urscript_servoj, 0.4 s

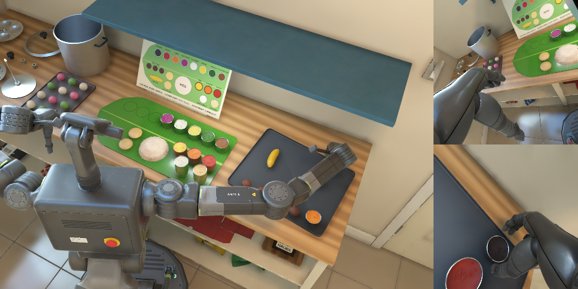R joints 90 91 -82 43 115 -59 -41, 365 -803 58, 1 -1 -100, 97 -24 2, 68, tips 15 5 124, 24 88 125, 7 89 126, -10 40 66, -22 39 60. L joints 153 50 -65 136 126 -107 94, 223 157 325, 0 0 -100, -100 0 0, 96, tips 15 12 123, 21 -106 124, 4 -106 125, -13 -107 122, -28 -104 102. Torso joints 185. Base. Camera -517 -369 1307, 60 1 -80, 5 -100 3
servoj([1.5694, 1.5892, -1.4320, 0.7526, 2.0001, -1.0218, -0.7173]) # right
rq_move(74) # right
set_thumb([0.015, 0.005, 0.124]) # right
set_index([0.024, 0.088, 0.125]) # right
set_middle([0.007, 0.089, 0.126]) # right
set_ring([-0.010, 0.040, 0.066]) # right
set_little([-0.022, 0.039, 0.060]) # right
servoj([2.6746, 0.8644, -1.1363, 2.3685, 2.2036, -1.8611, 1.6450]) # left
rq_move(0) # left
set_thumb([0.015, 0.012, 0.123]) # left
set_index([0.021, -0.106, 0.124]) # left
set_middle([0.004, -0.106, 0.125]) # left
set_ring([-0.013, -0.107, 0.122]) # left
set_little([-0.028, -0.104, 0.102]) # left
set_torso([0.185])
set_base([0.000, 0.000, 0.0000])

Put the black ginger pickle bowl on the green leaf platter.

servoj([1.5050, 1.5840, -1.4878, 0.7487, 2.1127, -0.9493, -0.7621]) # right
rq_move(138) # right
set_thumb([0.015, 0.018, 0.124]) # right
set_index([0.024, 0.075, 0.125]) # right
set_middle([0.006, 0.075, 0.126]) # right
set_ring([-0.010, 0.040, 0.065]) # right
set_little([-0.021, 0.039, 0.060]) # right
set_base([0.000, 0.000, 0.0001])
